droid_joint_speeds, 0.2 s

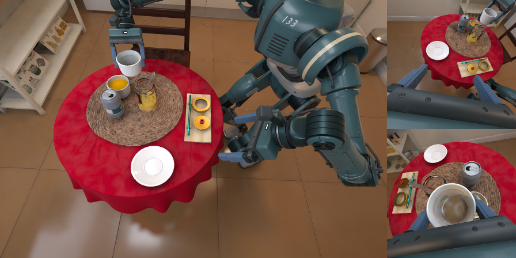R joints 85 34 -77 65 -68 69 -50, 617 -120 159, 15 63 -76, 97 -23 0, 86. L joints 22 64 14 117 -85 91 -15, 427 328 247, 50 -50 -71, -71 -70 0, 110. Torso joints 260. Base. Camera 637 530 706, -23 -48 -85, -94 35 5

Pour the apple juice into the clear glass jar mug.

[-0.35, 0.44, 0.02, 0.35, 0.00, -0.17, -0.24, 0.33, 0.00, 0.00, 0.00, 0.00, 0.00, 0.00, 0.00, 0.00, 0.000, 0.000, 0.000, 0.00]
